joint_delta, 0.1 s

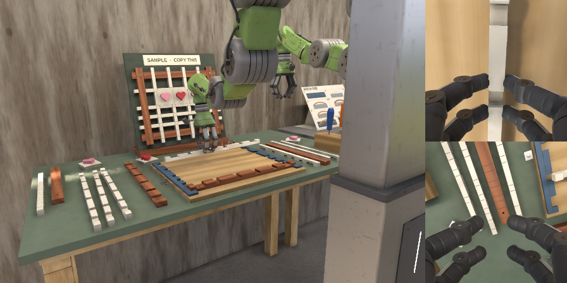R joints 15 10 82 23 118 151 29, 556 -326 1103, 0 0 -100, 29 96 0, 23, tips 18 -20 146, 18 19 147, -18 19 147, -18 -19 147. L joints -12 19 32 48 132 135 -38, 552 81 916, -14 -2 -99, 99 0 -14, 10, tips 18 13 146, 18 -13 146, -18 -13 145, -18 13 146. Torso joints 807. Base. Camera -398 591 1210, 85 -48 -24, -50 -87 -3

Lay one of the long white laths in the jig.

R500500500500500500500501t500499500i500500500m500500500r500500500 L500500500500500500500490t500482491i500527486m500526486r500474487
